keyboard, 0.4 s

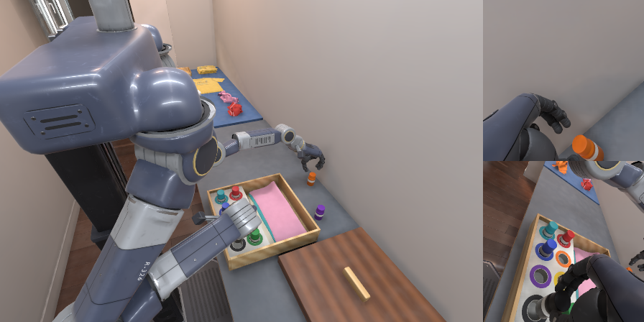R -16 604 413, 0 100 0, 1 0 100, 22, tips 15 28 124, 24 66 125, 7 65 125, -10 43 56, -22 42 51. L 309 650 758, 16 99 3, -97 17 -19, 38, tips 15 -20 124, 24 -73 125, 6 -73 125, -10 -40 66, -21 -39 59. Base. Camera 750, 0 63 78, 100 1 0

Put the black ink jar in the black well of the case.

R> a1 f22 s1 x15 L> d4 f8 s3
